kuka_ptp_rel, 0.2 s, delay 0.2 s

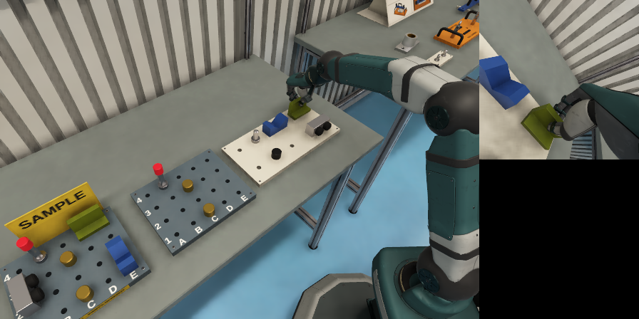R joints 69 25 90 26 -22, 283 -590 68, -19 -14 -97, 62 -79 -1, 7, tips 16 34 124, 24 57 126, 7 57 125. Torso joints 473. Base. Camera 504 227 733, -2 -65 -76, -100 3 1

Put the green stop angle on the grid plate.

PTP_REL {A1 -0.01, A2 -1.22, A3 -4.26, A4 5.49, A5 0.01}
GRIP(0.4)
